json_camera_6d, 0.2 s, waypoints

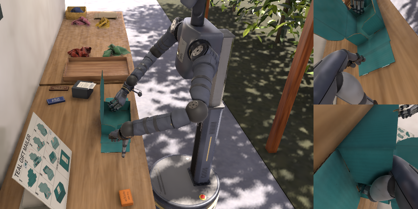R -283 30 1891, -74 61 29, 11 53 -84, 0, tips 14 41 123, 21 54 125, 4 53 125, -13 51 122, -27 50 109. L -184 216 1489, -20 83 51, 34 55 -76, 96, tips 15 12 123, 21 -106 124, 4 -107 125, -12 -107 122, -28 -104 102. Base. Camera 1062, 5 -85 -53
{"right": {"position": [-0.283, 0.030, 1.891], "rotation": [0.666, 0.591, 0.455, 0.108, 0.528, -0.843], "gripper": 0.000, "thumb": [0.014, 0.041, 0.123], "index": [0.021, 0.054, 0.125], "middle": [0.004, 0.053, 0.125], "ring": [-0.013, 0.051, 0.122], "little": [-0.027, 0.050, 0.109]}, "left": {"position": [-0.184, 0.216, 1.489], "rotation": [0.918, -0.029, 0.395, 0.344, 0.550, -0.761], "gripper": 0.096, "thumb": [0.015, 0.012, 0.123], "index": [0.021, -0.106, 0.124], "middle": [0.004, -0.107, 0.125], "ring": [-0.012, -0.107, 0.122], "little": [-0.028, -0.104, 0.102]}, "base": [0.000, 0.000, 0.000]}

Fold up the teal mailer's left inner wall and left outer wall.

{"right": {"position": [-0.284, 0.040, 1.902], "rotation": [0.668, 0.587, 0.458, 0.102, 0.537, -0.837], "gripper": 0.000, "thumb": [0.017, 0.059, 0.117], "index": [0.020, 0.045, 0.121], "middle": [0.005, 0.048, 0.123], "ring": [-0.012, 0.049, 0.120], "little": [-0.027, 0.050, 0.109]}, "left": {"position": [-0.182, 0.247, 1.487], "rotation": [0.917, -0.034, 0.397, 0.374, 0.420, -0.827], "gripper": 0.096, "thumb": [0.015, 0.011, 0.123], "index": [0.021, -0.106, 0.124], "middle": [0.004, -0.107, 0.124], "ring": [-0.013, -0.107, 0.122], "little": [-0.028, -0.104, 0.102]}, "base": [0.000, 0.000, 0.000]}
